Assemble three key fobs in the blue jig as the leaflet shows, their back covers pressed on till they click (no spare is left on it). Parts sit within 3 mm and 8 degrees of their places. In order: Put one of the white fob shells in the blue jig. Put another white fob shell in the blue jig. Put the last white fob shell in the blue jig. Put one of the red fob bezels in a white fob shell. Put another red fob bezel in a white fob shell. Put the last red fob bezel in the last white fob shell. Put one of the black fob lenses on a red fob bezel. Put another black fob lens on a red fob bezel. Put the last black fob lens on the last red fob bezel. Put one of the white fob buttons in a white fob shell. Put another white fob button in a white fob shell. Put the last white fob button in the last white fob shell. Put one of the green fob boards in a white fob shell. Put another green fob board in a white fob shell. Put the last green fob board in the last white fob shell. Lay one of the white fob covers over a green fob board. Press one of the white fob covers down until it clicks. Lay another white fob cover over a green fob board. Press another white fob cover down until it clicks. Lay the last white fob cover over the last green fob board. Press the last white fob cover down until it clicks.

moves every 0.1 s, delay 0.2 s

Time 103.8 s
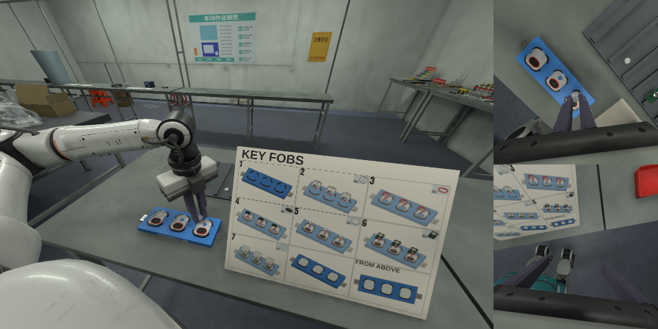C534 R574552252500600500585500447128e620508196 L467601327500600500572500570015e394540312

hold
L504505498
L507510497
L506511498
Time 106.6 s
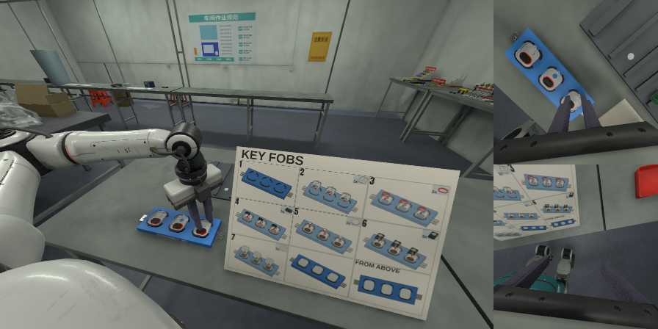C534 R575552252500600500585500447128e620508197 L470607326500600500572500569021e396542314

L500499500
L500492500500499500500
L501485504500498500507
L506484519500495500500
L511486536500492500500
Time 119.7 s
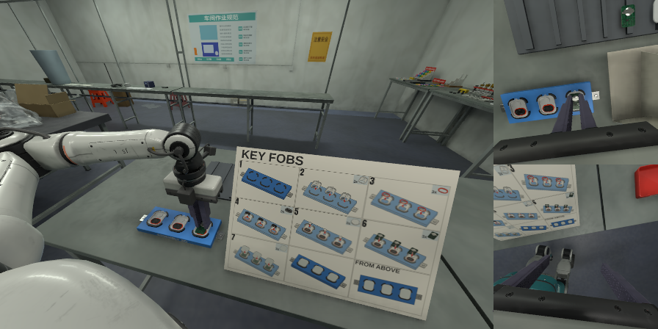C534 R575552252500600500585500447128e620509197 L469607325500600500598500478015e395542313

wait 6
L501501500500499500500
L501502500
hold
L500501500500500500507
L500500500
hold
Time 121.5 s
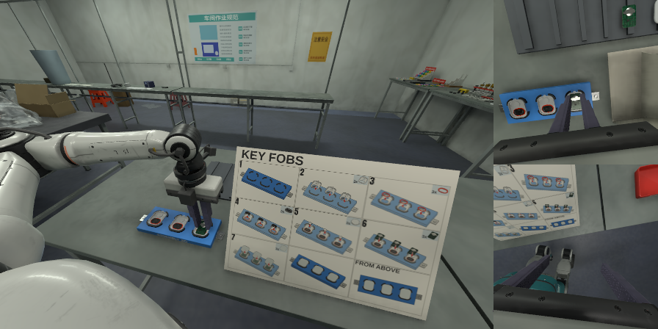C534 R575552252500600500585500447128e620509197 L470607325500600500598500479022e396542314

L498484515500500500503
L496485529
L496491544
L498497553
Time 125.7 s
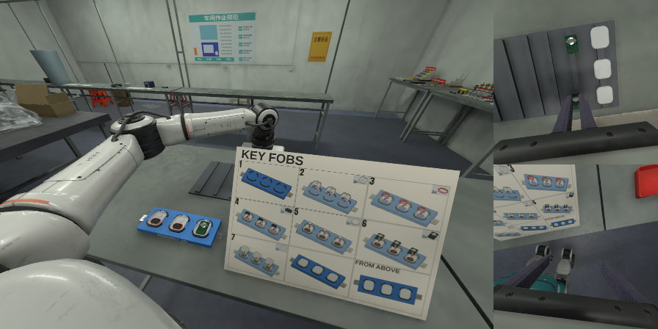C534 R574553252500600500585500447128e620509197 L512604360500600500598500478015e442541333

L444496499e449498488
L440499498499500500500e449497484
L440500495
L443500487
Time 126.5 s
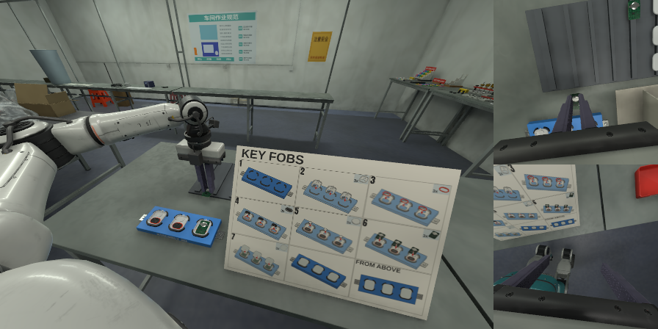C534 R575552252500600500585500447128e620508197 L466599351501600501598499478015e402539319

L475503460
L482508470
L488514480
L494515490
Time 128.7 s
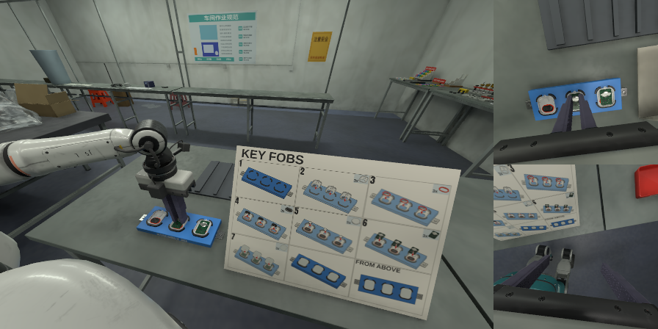C534 R575552252500600500585500447128e620508197 L451606329500600500598500478015e383542299

hold
L500500500
L500499500
L500493500
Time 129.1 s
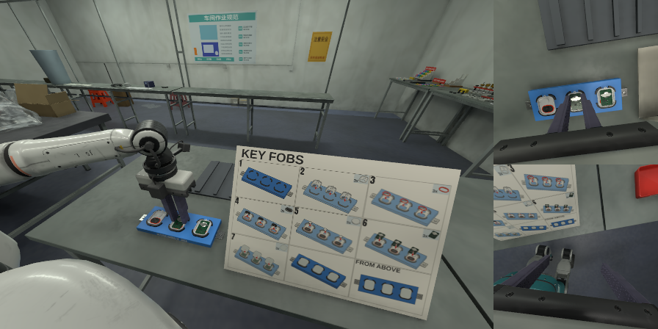C534 R575552252500600500585500447128e620508197 L451606329500600500598500478025e383542299

L502486503
L509484516
L517486531
L525491543500500500503e529494534
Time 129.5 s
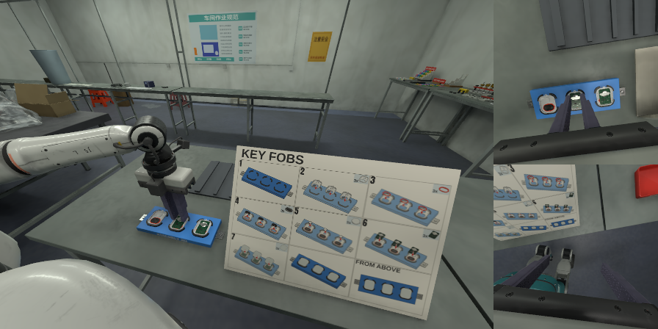C534 R575552252500600500585500447128e620508197 L452603330500600500598500478022e383542299

L532497549e537494537
L539500546e543493537
L546500540e546496534
L551500535e551496531
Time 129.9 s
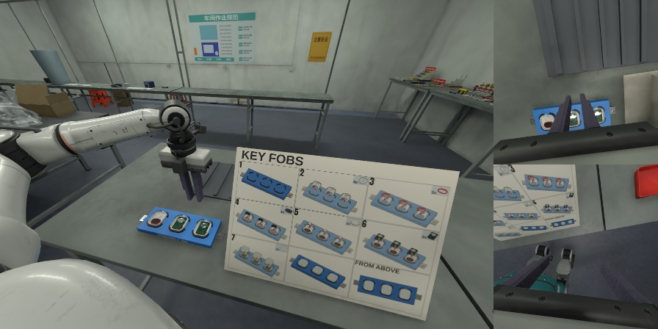C534 R575553252500600500585500447128e620509197 L462600347500600499598500478022e396541314

L554501530
L555500529
L554501528
L550501526
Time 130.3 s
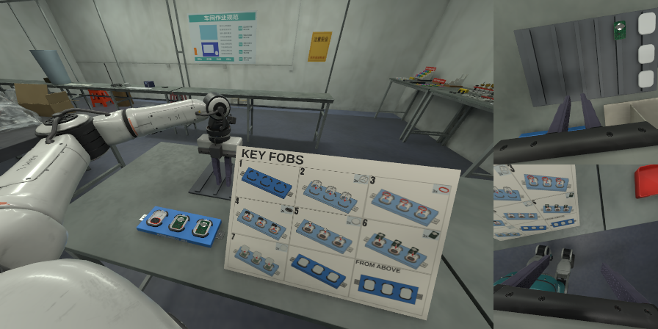C534 R575552252500600500585500447128e620508197 L484599363500600499598500478025e418538328

L544502523
L536505519
L527508514
L515510508
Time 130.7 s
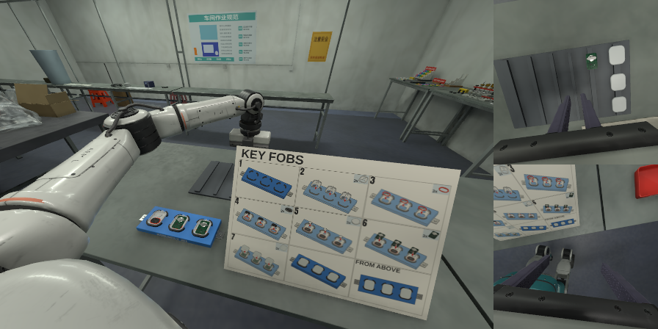C534 R574552252500600500585500447128e620508197 L506599375500600499598500478025e444538333

L505510504
L500507502
hold
hold
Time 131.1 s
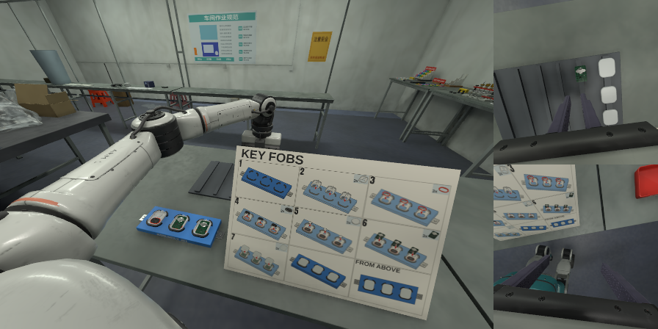C534 R575552252500600500585500447128e620508197 L514603379500600500598500478025e454539333

hold
B505500500
B517500500
B531500500
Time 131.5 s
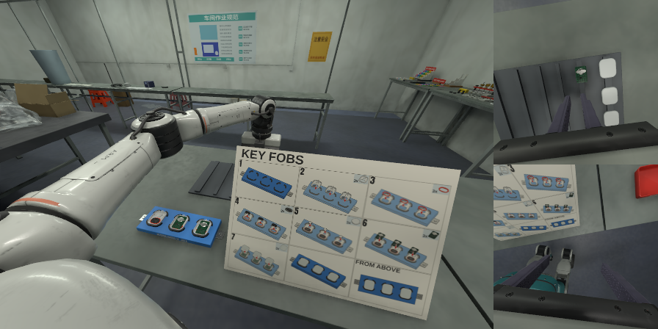C534 R575552252500600500585500447128e620508197 L514604379500600500598500478025e453540333

B538500500
B534500500
B521500500
hold
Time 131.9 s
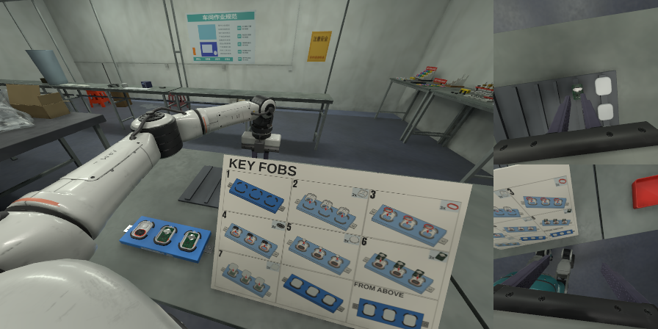C534 R574552252500600500585500447128e619508195 L513604379500600500598500478025e452539331

L499498498
hold
hold
hold
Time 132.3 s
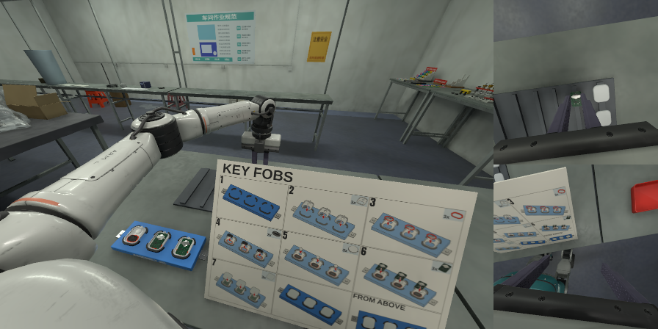C534 R575552252500600500585500447128e620508197 L514604379500600500598500478025e454540334

hold
L500504500
L501509500
L501510500
L501508500
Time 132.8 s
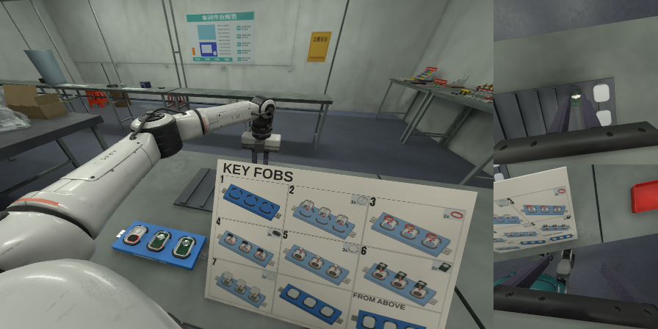C534 R575552252500600500585500447128e620508197 L514605379500600500598500478025e453540334

hold
L500501500500500500489
hold
hold
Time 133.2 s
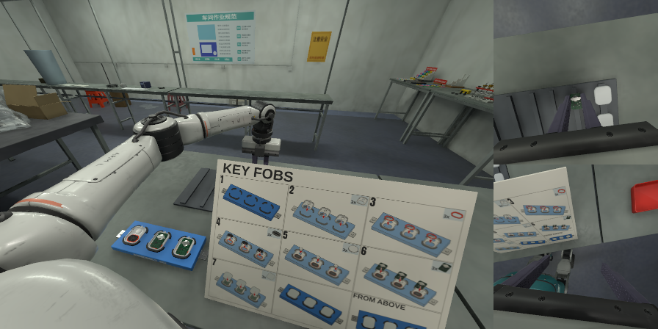C534 R575552252500600500585500447128e620508197 L514608379500600500598500478025e453541333

hold
L500500500500500500497
hold
L500499500500500500496
L500492500500500500509
L498485498
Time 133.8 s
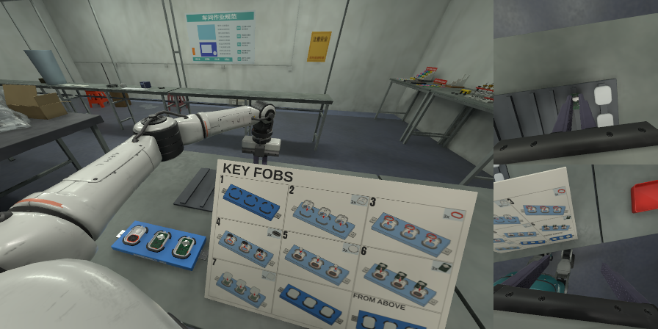C534 R575552252500600500585500447128e620508197 L514608379500600500598500478015e453541333

L486481491
L472481482
L460488474
L451496468
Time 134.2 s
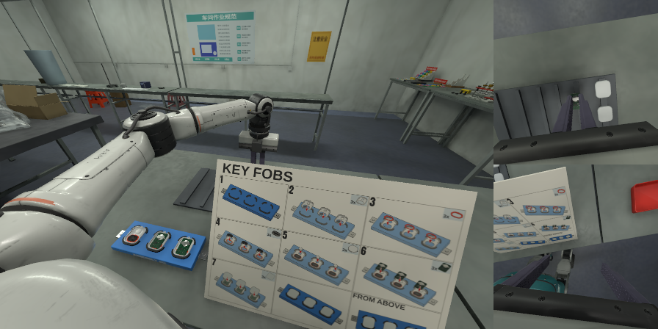C534 R574552252500600500585500447128e620508197 L509601376500600501598500478015e449539334

L448500466
L448500465
L448501465
L447501465
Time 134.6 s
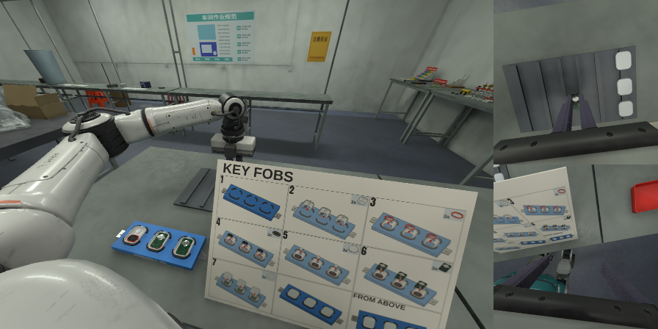C534 R575552252500600500585500447128e620508197 L489599362501600501598500478015e424539330

L447501465
L448501465
L448501466
L448500466
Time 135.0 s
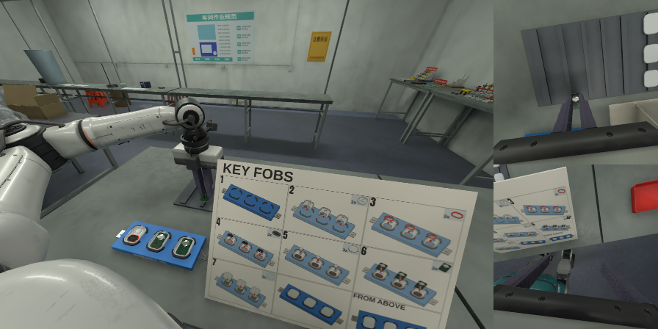C534 R575552252500600500585500447128e620508197 L465599346501600501598500478015e400541317

L448500465
Re500500500 L448501466e466507441
L452502469e474508443
L459503473e480508445
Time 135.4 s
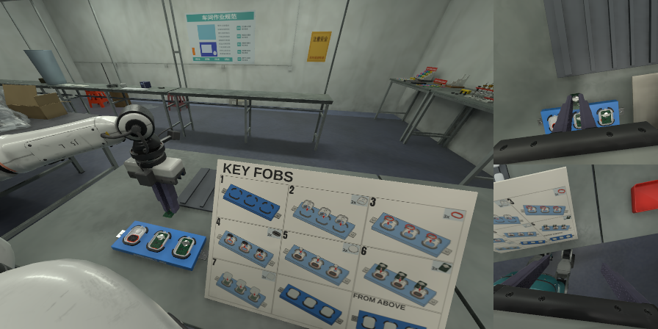C534 R575552252500600500585500447128e620508197 L443599331501600501598500478015e381542295

L467507479e488506456
L477512485
L488514492
L496512498
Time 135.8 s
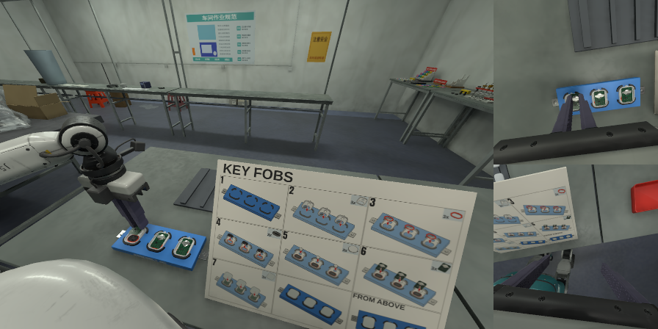C534 R575552252500600500585500447128e620508197 L426602320501600500598500478015e372545271

L499507500
hold
hold
hold
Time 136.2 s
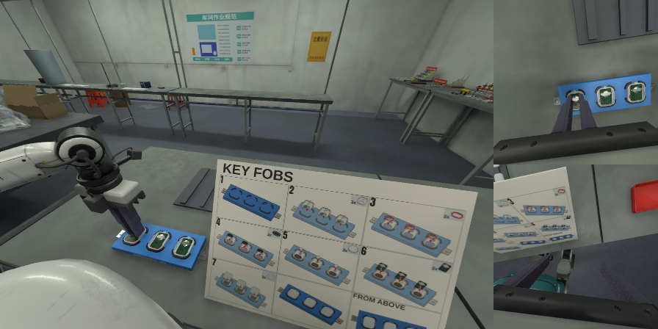C534 R575552252500600500585500447128e620508197 L424606319500600500598500478015e371545266

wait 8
L500502500
L501503501
hold
hold
hold
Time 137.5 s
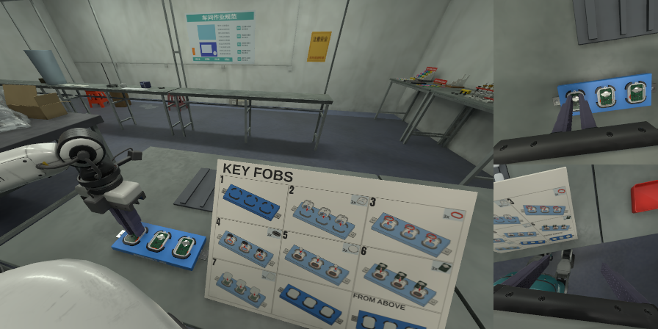C534 R575552252500600500585500447128e620508197 L424607319500600500598500478015e371545266

hold
L499500501
hold
L500500500500500500510
L500500500500500500507
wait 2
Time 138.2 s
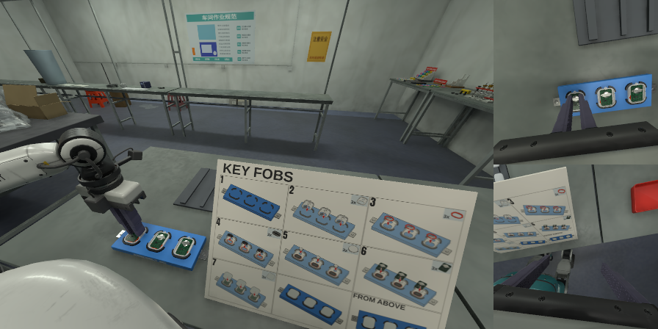C534 R575552252500600500585500447128e620508197 L424607319500600500598500478015e371545266

hold
hold
L500499500
L500493500
L503486502
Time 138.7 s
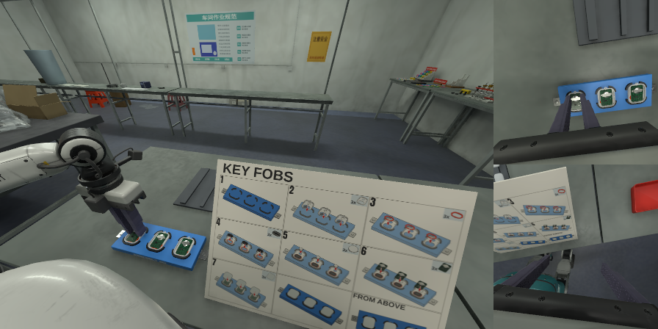C534 R575552252500600500585500447128e620508197 L424607319500600500598500478022e371545266

L515484509
L528486519500500500532
L539492527
L547497531
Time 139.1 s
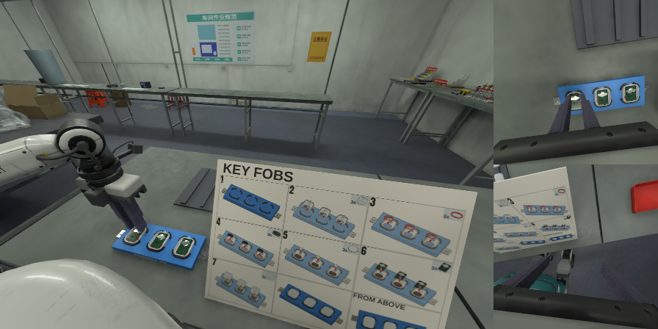C534 R575552252500600500585500447128e620508197 L427602321500600500598500478022e372545271

L550500533
L551500532
L553500527
L556500520e543495544
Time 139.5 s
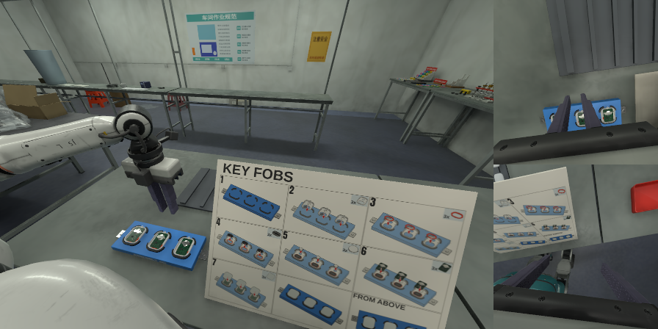C534 R575552252500600500585500447128e620508197 L446599334500600500598500478037e382542297

L558500511e544493538
L559499503e545494533
L560499498e548495529
L560500496
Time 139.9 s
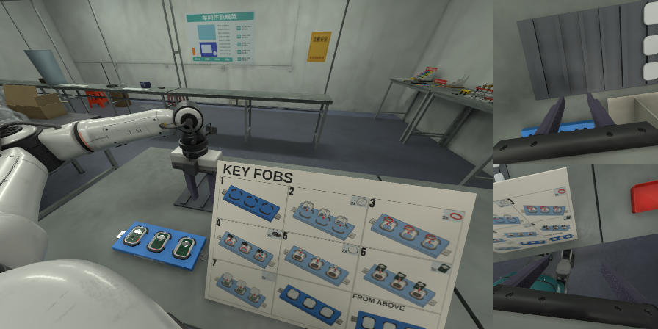C534 R575552252500600500585500447128e620508197 L471600343500600499598500478054e401540318

L559500495
L558500495
L553501496
L546502497
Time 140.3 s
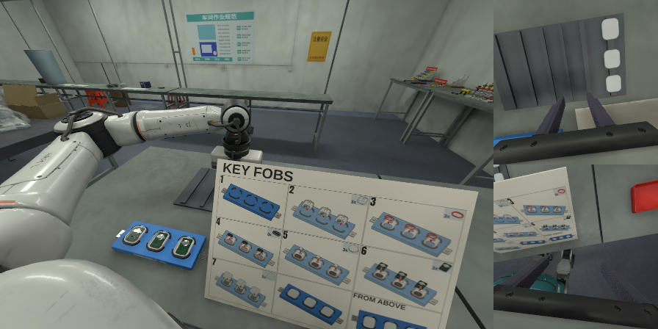C534 R574552252500600500585500447128e620508197 L498599342500600500598500478054e424538330

L537506497
L527510498
L514511499
L504510500
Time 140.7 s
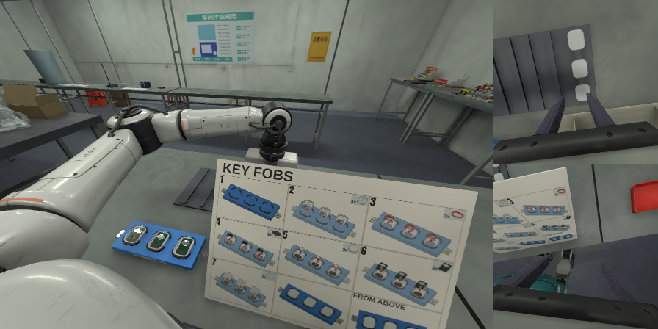C534 R574552252500600500585500447128e620508197 L519600340500600500598500478054e444538334

L500506500
hold
hold
hold
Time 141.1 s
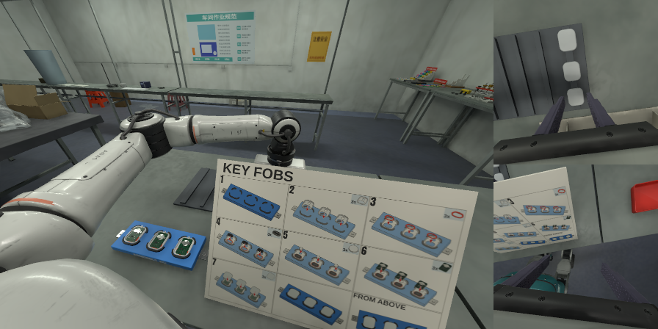C534 R575552252500600500585500447128e620508197 L522604340500600500598500478054e448540334

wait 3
L500505500
L500509500
L500510500
L500508500500500500486
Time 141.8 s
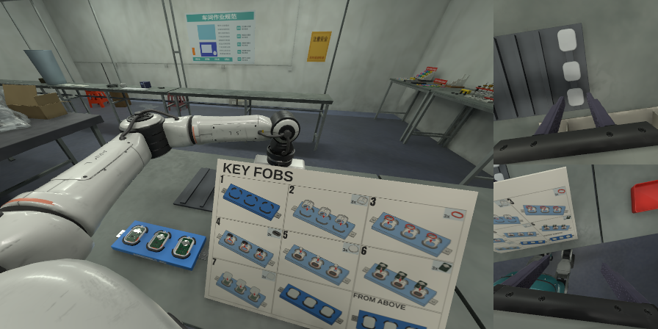C534 R575552252500600500585500447128e620508197 L522605340500600500598500478054e447540334

hold
hold
hold
hold
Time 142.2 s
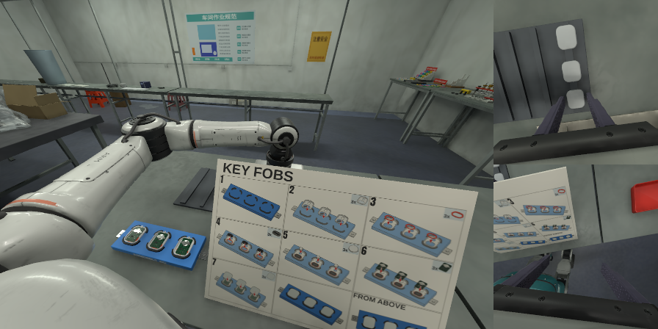C534 R575552252500600500585500447128e620508197 L522609340500600500598500478054e447542334

hold
L500499500
L500492500
L497485500
L485480502
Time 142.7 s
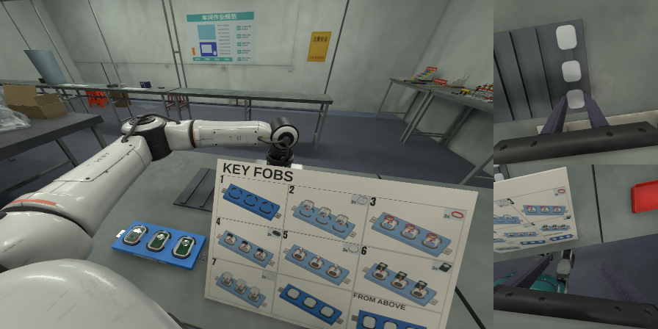C534 R575552252500600500585500447128e620508197 L522608340500600500598500478042e447542334

L470479503
L454486503
L443495504e445497490
L439500505
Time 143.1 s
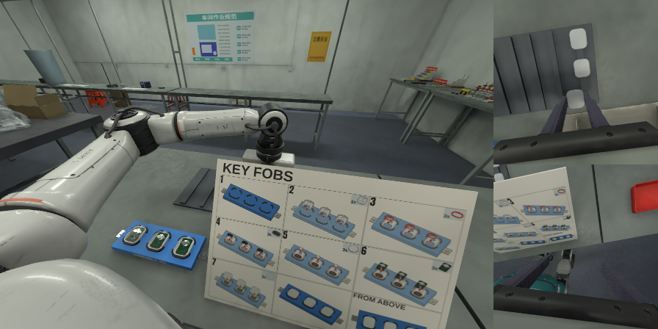C534 R574552252500600500585500447128e620508197 L513600341501600500598500478042e440538333

L439500505
L439500504
L439500503
L439501499
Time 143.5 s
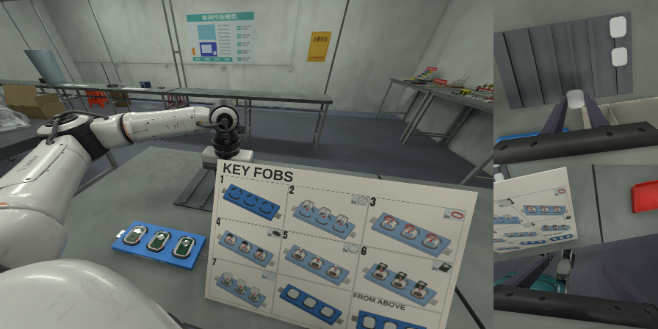C534 R575552252500600500585500447128e620508197 L486599343501600500598499478042e415539327

L439501493
L442500483
L446500473
L449500467
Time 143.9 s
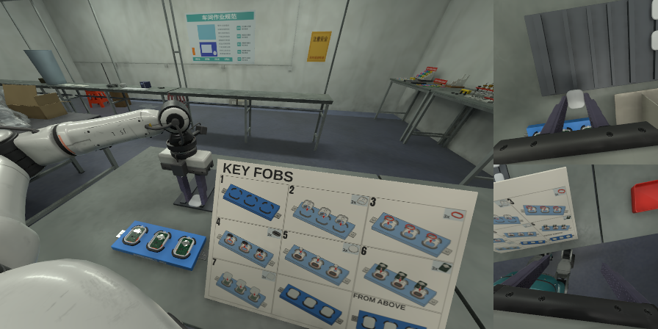C534 R575552252500600500585500447128e620508197 L459599341501600500598499478042e393541311

L451500466e469506442
L455501468e476509443
L461502472e482509446
L469507478e489506456
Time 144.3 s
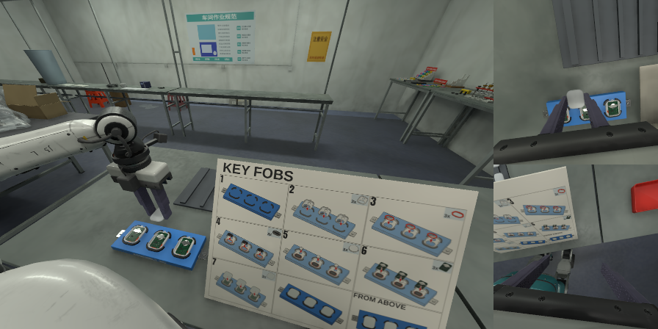C534 R575552252500600500585500447128e620508197 L436599326501600501598499478042e376542286

L478512484e495503469
L488513492
L497511498
L500507500
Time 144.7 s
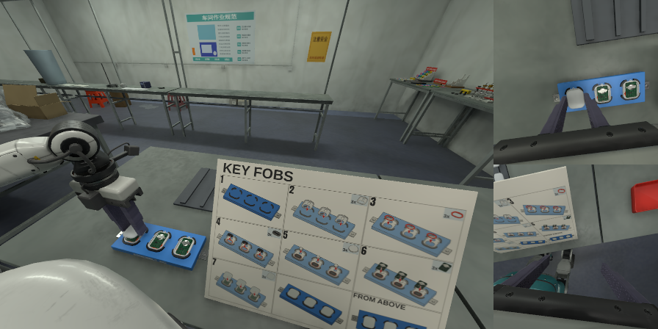C534 R575552252500600500585500447128e620508197 L424603318500600500598500478042e371546266

hold
L500500500
hold
hold
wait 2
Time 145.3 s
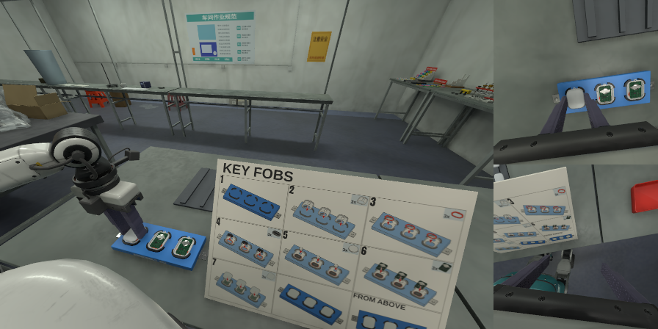C534 R575552252500600500585500447128e620508197 L424605317500600500598500478042e371546264

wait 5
L500502500
L500503500
L500502500
L500501500500500500505
hold
hold
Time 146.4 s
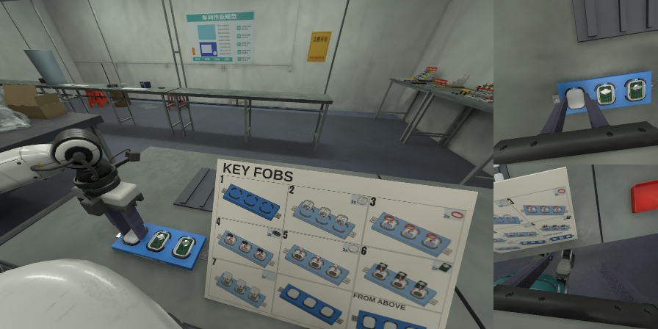C534 R575552252500600500585500447128e620508197 L424606317500600500598500478042e371546264

hold
hold
L500497500
L500495500
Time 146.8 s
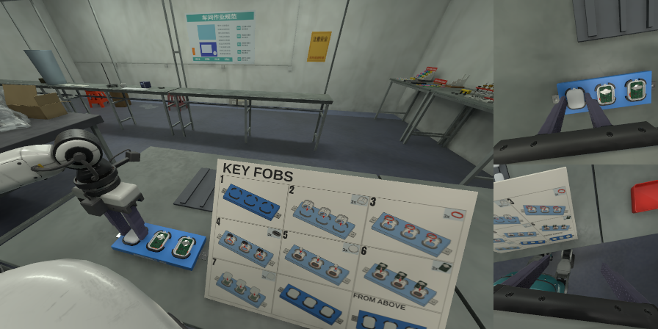C534 R575552252500600500585500447128e620508197 L424606317500600500598500478047e371545264

hold
hold
L500500500500500500467
hold
hold
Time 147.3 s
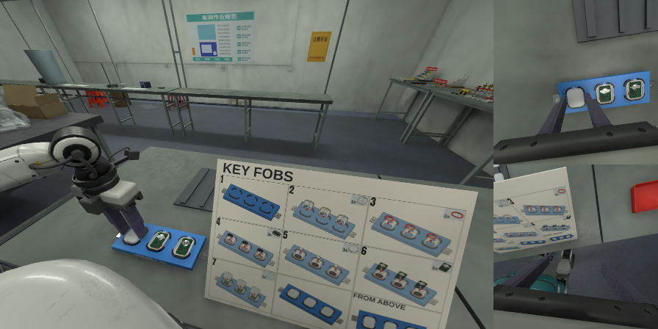C534 R575552252500600500585500447128e620508197 L424605317500600500598500478047e371546265

hold
hold
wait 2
L500502500
L500505500
